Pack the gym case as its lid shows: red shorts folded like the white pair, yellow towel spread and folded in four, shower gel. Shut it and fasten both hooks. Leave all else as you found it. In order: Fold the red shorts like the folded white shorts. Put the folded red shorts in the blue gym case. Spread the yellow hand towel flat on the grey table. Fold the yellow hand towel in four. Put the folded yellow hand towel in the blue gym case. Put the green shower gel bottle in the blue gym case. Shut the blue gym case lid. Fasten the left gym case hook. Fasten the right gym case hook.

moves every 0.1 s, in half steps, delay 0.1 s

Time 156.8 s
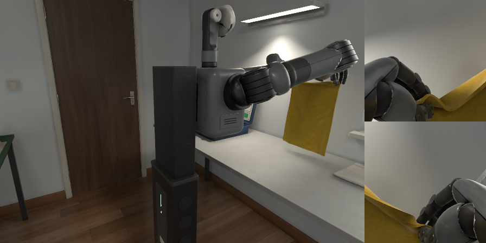C515 R710523546541585532568448552000t515545620i525560625m506562624r487555621e632496438 L680525596547585523423552463000t518454620i525440625m506439626r487446621e550519579

hold
hold
hold
hold
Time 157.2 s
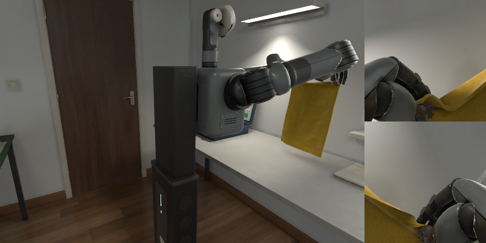C515 R710523546541585531568448552000t515545620i525560625m506562624r487555621e632496438 L680525596547585523423552463000t518454620i525440625m506439626r487446621e550519579

hold
hold
hold
hold
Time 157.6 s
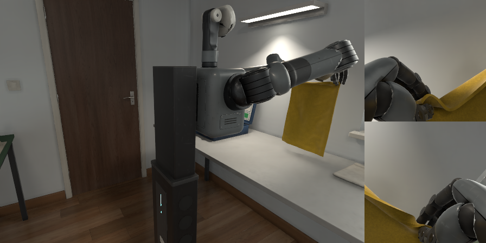C515 R710523546541585531568448552000t515545620i525560625m506562624r487555621e632496438 L680525596547585523423552463000t518454620i525440625m506439626r487446621e550519579

hold
hold
hold
hold
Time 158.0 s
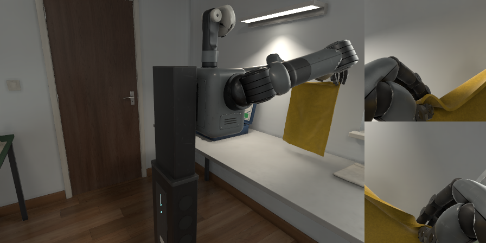C515 R710523546541585531568448552000t515545620i525560625m506562624r487555621e632496438 L680525596547585523423552463000t518454620i525440625m506439626r487446621e550519579

hold
hold
hold
hold
